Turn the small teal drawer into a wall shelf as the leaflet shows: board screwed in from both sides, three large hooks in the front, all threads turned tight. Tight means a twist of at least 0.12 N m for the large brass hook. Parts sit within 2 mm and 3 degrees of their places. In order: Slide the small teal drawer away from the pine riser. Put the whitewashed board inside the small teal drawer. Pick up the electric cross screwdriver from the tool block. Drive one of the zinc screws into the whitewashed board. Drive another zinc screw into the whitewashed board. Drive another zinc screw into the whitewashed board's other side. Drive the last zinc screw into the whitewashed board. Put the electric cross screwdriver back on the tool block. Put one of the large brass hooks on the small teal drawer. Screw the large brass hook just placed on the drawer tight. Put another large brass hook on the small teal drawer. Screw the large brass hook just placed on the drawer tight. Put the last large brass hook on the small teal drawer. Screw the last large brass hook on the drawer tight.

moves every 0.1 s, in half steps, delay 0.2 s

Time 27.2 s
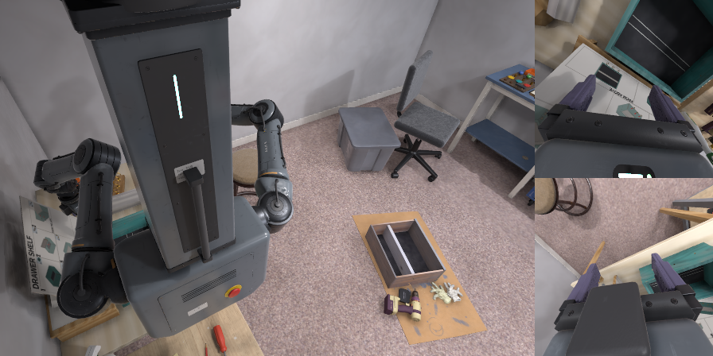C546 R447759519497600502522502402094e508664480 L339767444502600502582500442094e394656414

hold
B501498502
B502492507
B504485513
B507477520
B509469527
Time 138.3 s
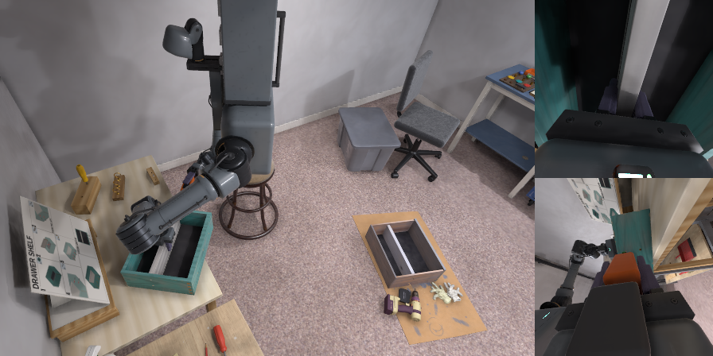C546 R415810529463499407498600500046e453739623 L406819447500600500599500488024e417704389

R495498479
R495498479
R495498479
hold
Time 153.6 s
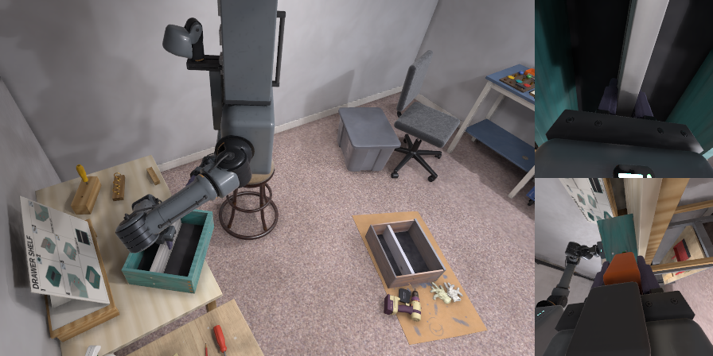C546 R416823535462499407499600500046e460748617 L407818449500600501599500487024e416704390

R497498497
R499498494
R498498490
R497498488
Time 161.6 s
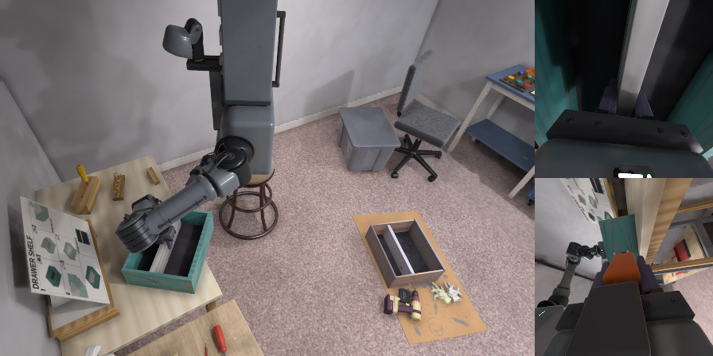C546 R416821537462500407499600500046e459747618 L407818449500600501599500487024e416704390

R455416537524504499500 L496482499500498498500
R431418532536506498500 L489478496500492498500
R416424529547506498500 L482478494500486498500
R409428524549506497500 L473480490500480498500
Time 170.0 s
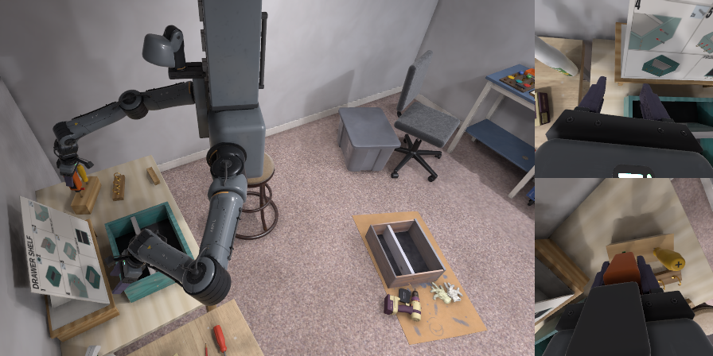C546 R292789512475597499493500600046e375698539 L382776384441577476462500592060e472692347

R500506500e502506491
Re501502496
Re500500498
Re500500498
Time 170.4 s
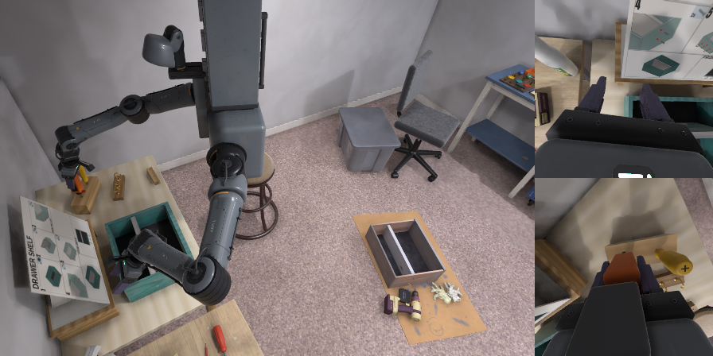C546 R292792512475597498493500600046e376702536 L382776384441577476462500592060e472692347

Re500498500
Re498498500
Re500500500
Re500500500
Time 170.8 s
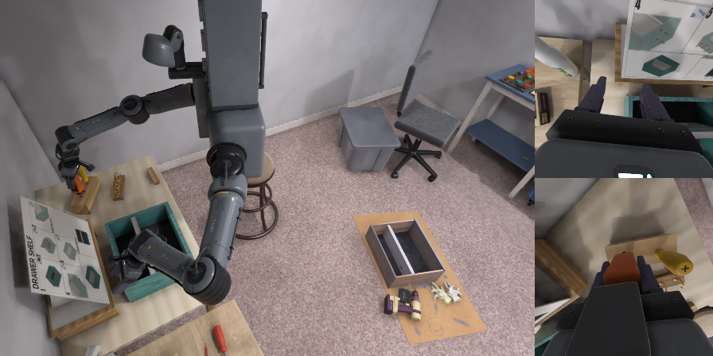C546 R292792512475597499493500600046e377702536 L382776384441577476462500592060e472692347

Re500498502
Re500498502
Re498498498
Re498498498
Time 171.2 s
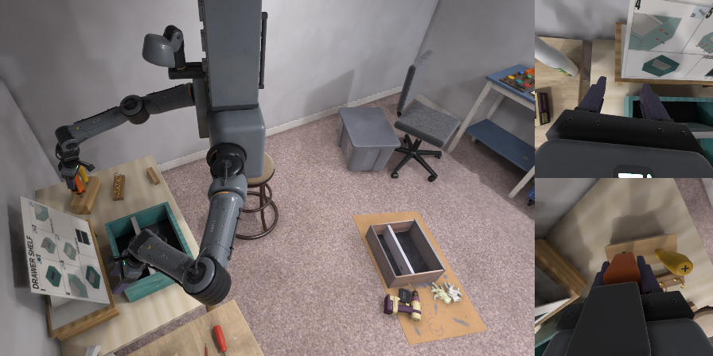C546 R292792512475597499493500600046e377702536 L382776384441577476462500592060e472692347

R500500500500500500518
hold
hold
hold
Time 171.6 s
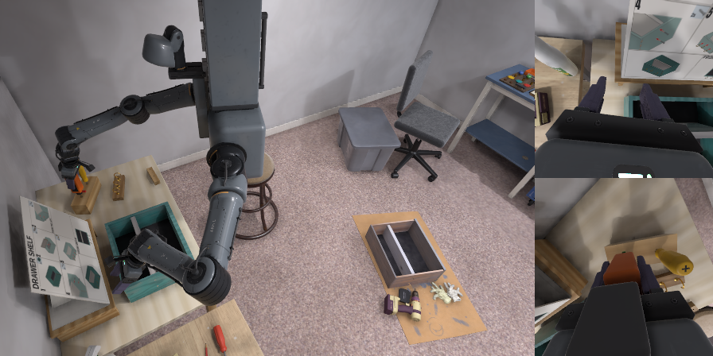C546 R292792512475597499493500600046e376702536 L382776384441577476462500592060e472692347

hold
hold
hold
R500490500
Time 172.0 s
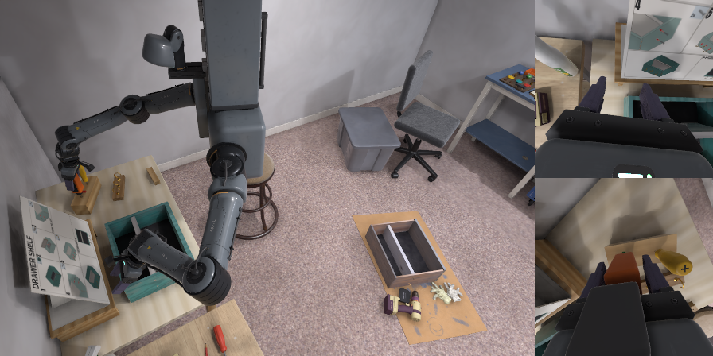C546 R292792512475597498493500600064e376702536 L382776384441577476462500592060e472692347

R500474500
R500454500
R500440500
R504430499e489446535
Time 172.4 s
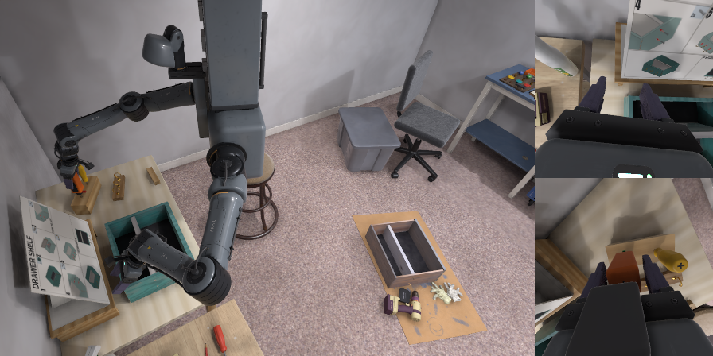C546 R292788512475597499493500600064e376700538 L382776384441577476462500592060e472692347

R512430499
R533444499
R556462496
R574480492
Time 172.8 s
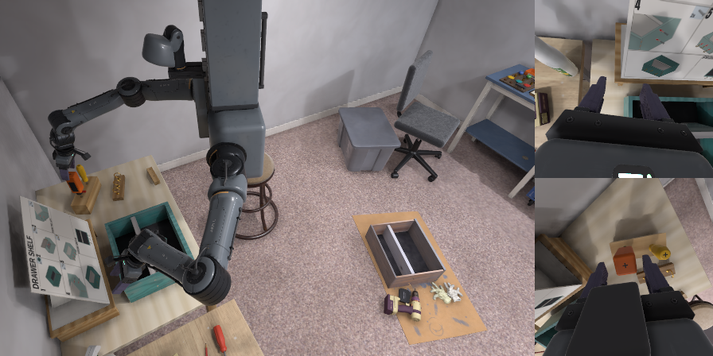C546 R294773512475597499494500600064e373689547 L382776384441577476462500592060e472692347

R582492490e506486562
R568498493e506486546
R544500496e504494526
R522502497
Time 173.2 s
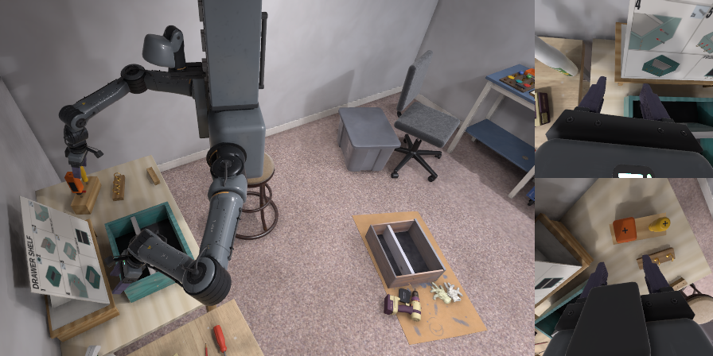C546 R310769510474597499493500600064e374683563 L382776384441577476462500592060e472692347

hold
hold
hold
R506516507501498496476
R512536518503496493500
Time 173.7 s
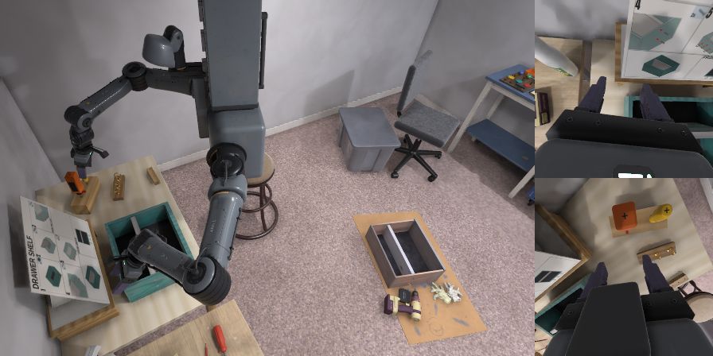C546 R314769510475597499493500600064e374682567 L382776384441577476462500592060e472692347

R521562530502492489500
R527582539503488485500
R531598546502488483500
R533602548502488483500
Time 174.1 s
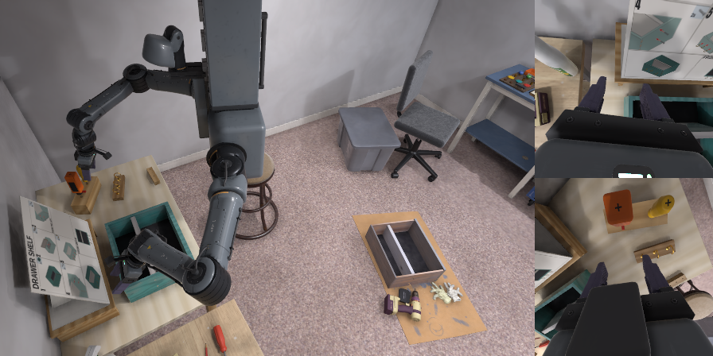C546 R318779515482598499489499599060e375689569 L382776384441577476462500592060e472692347

R533598548502486483500e505542503
R530588543502488483500e505536495
R521566532501492487500
R515544521501494494500
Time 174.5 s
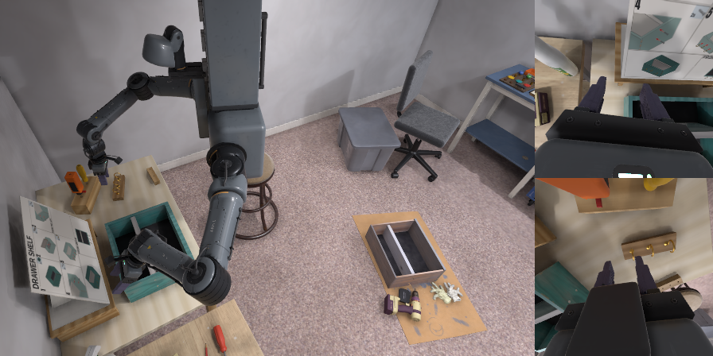C546 R324799524493600500480499598040e376697570 L382776384441577476462500592060e472692347

R504520509
R501506504500500498500
hold
hold
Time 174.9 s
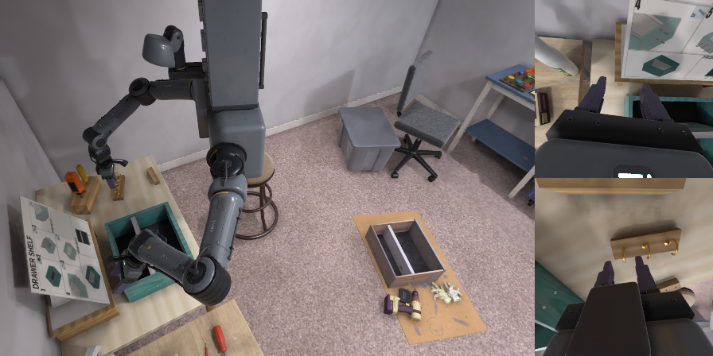C546 R327810530500600500475500597040e376702570 L382776384441577476462500592060e472692347

hold
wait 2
R500508500
R502520500
R502534500500502502500
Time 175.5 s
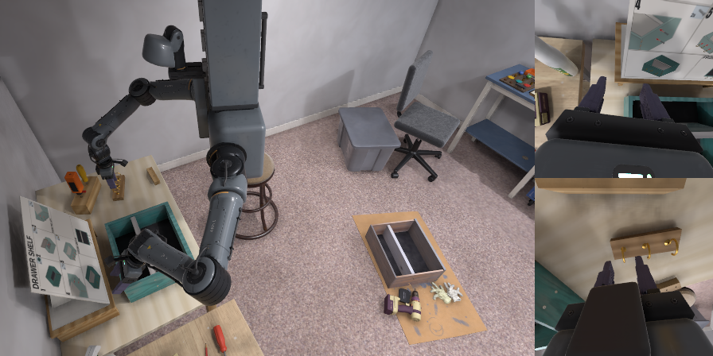C546 R327810530500600500475500597040e376702569 L382776384441577476462500592060e472692347

R502544498
R502548498
R500544500
R500532502
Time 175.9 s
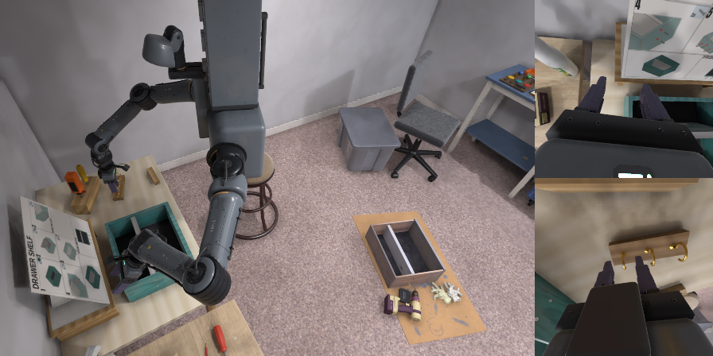C546 R328818529500600500476500597040e377707567 L382776384441577476462500592060e472692347

R500522500
hold
hold
R500500500500500500460
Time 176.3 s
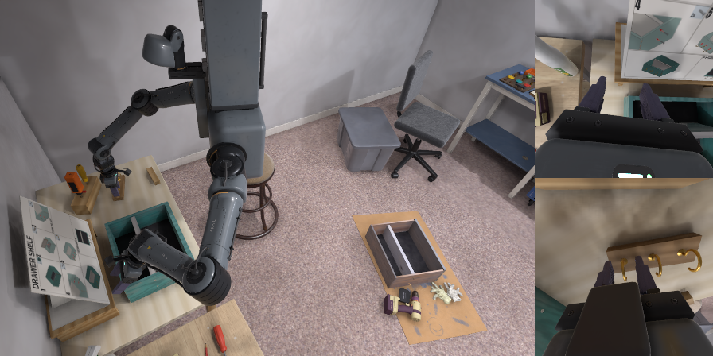C546 R328824529500600500476500597040e378712564 L382776384441577476462500592060e472692347

hold
R500500500
hold
hold
hold
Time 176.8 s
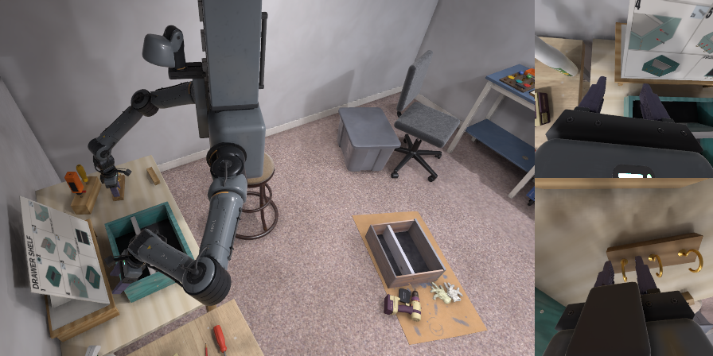C546 R328824529500600500476500597032e378712563 L382776384441577476462500592060e472692347

hold
hold
hold
hold
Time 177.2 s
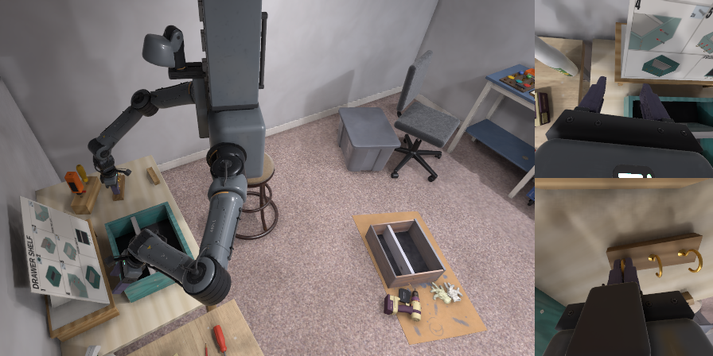C546 R328824529500600500476500597008e378712563 L382776384441577476462500592060e472692347

R500494500
R500484500
R498466500500500502500e496472519
R498448500499500506500e496460538
R494432501498500517500e502452565
R492426500494500530500e510452584
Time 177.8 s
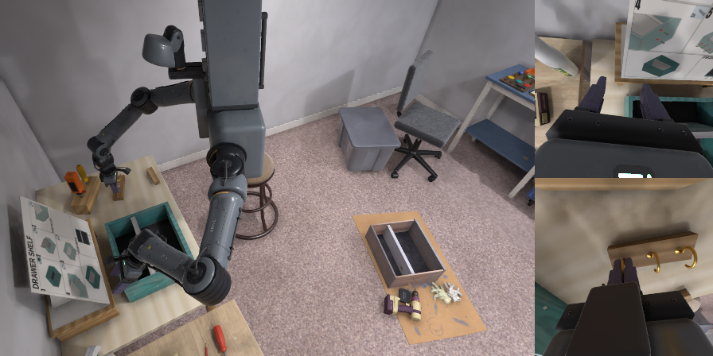C546 R327819529498600500476499597008e377707568 L382776384441577476462500592060e472692347

R489424496492500545500e524458599
R487424495488500556500e532464597
R487426497488500556500
R489432496489500552500
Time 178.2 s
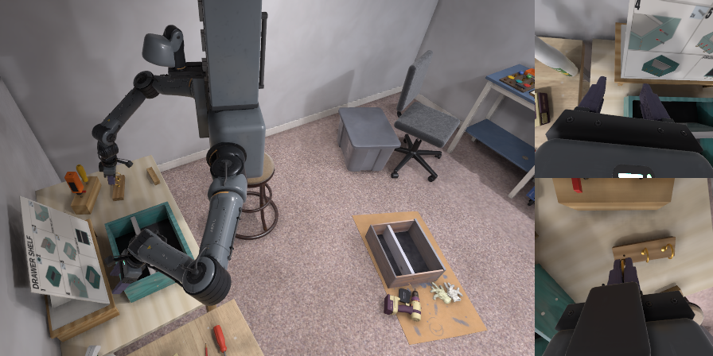C546 R326804529476597497476497597008e380699583 L382776384441577476462500593060e472692347

R493450497491500541500
R496468499494500528500
R496484499
R498496500499500504500
